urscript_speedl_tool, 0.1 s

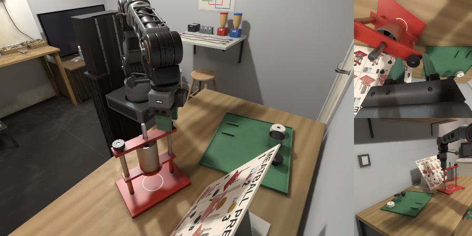R -38 320 437, -1 100 0, 28 0 96, 43. Base. Camera 545, -2 58 81, 100 4 0

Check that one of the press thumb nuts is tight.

speedl(in_tool([0.003, 0.004, 0.031, 0.00, 0.00, 0.00]), a=5)
rq_move(139)
set_base([0.000, 0.000, 0.00])
